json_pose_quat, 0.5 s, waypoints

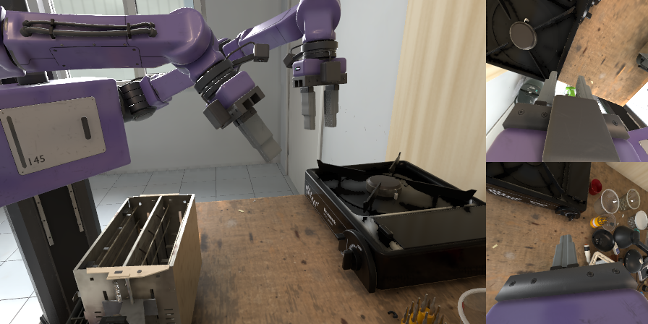R 641 134 214, 54 25 -80, 82 -38 43, 0. L 637 319 221, 12 -9 -99, -50 -86 2, 40. Camera 899 -234 369, -61 71 -36, 77 64 -4
{"right": {"position": [0.641, 0.134, 0.214], "rotation": [0.059, 0.771, 0.554, 0.310], "gripper": 0.000}, "left": {"position": [0.637, 0.319, 0.221], "rotation": [0.026, 0.963, -0.259, 0.067], "gripper": 0.040}}

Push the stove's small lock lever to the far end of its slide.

{"right": {"position": [0.691, 0.185, 0.118], "rotation": [-0.082, 0.865, 0.266, 0.417]}, "left": {"position": [0.673, 0.311, 0.139], "rotation": [0.035, 0.933, -0.346, 0.095]}}
